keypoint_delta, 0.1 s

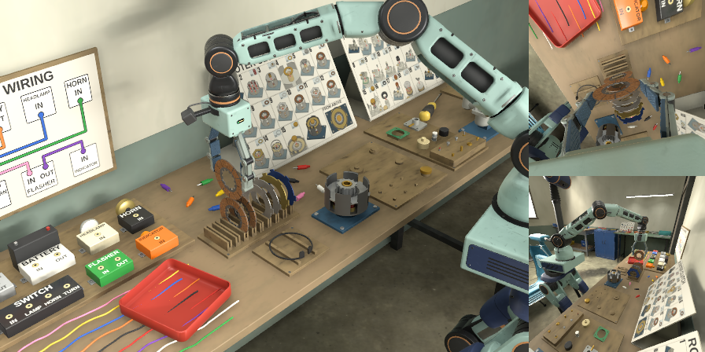R -91 780 1258, 2 100 5, -65 -2 76, 96. Base. Camera 1778, -1 53 85, 100 2 0

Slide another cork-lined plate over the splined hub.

R536492513513495505532501509 B500500500
